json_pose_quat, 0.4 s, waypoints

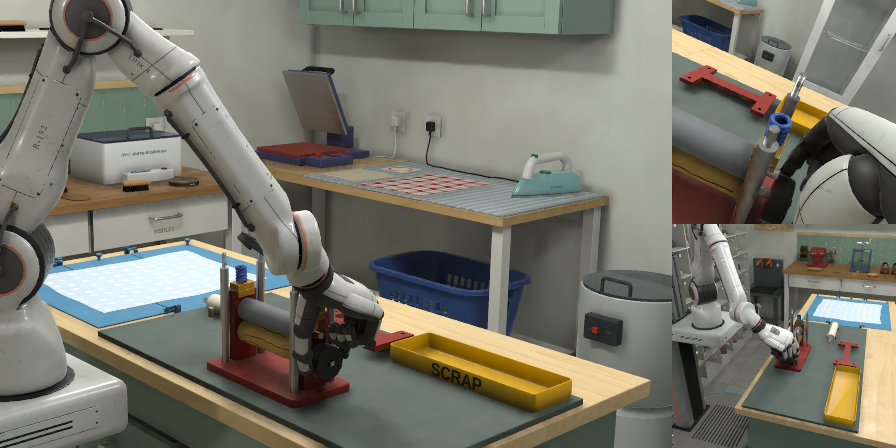R 532 -145 92, 8 27 -96, 100 -1 8, 39, tips 21 25 177, 22 108 178, 9 62 105, -14 57 94, -30 55 85. Base. Camera -561 -1324 660, 67 71 -21, 73 -68 1
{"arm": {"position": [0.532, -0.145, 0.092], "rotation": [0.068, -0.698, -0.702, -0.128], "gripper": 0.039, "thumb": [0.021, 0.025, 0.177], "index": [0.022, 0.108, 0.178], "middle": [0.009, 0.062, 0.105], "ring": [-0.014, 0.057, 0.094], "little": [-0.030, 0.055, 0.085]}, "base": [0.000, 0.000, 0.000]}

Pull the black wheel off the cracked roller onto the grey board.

{"arm": {"gripper": 0.016, "thumb": [0.023, 0.049, 0.173], "index": [0.024, 0.084, 0.174], "middle": [0.009, 0.062, 0.100], "ring": [-0.014, 0.057, 0.090], "little": [-0.029, 0.056, 0.081]}}
